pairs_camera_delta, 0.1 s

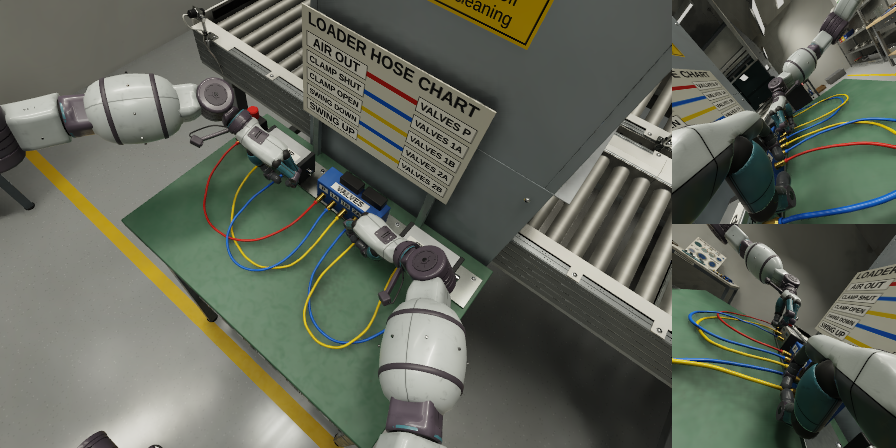R 51 41 974, -27 16 95, -51 -86 0, 0, tips 24 49 133, 29 64 135, 9 56 78. L -127 -103 988, 32 60 73, -79 -26 56, 9, tips 24 -37 134, 26 -79 135, 9 -54 93. Base. Camera 1746, 6 -50 -86

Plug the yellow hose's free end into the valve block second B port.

R: position x=+4 y=-2 z=+1 rotation rx=+0.0 ry=+0.1 rz=+0.1 thumb thumb_x=+2 thumb_y=+11 thumb_z=-5 index index_x=+1 index_y=-10 index_z=-5 middle middle_x=+0 middle_y=+0 middle_z=+0 | L: position x=+0 y=+0 z=+0 grip=+1 thumb thumb_x=+0 thumb_y=+0 thumb_z=+0 index index_x=+0 index_y=+0 index_z=+0 middle middle_x=+0 middle_y=+0 middle_z=+0 | base forward=+0 left=+0 turn_left=+0.0
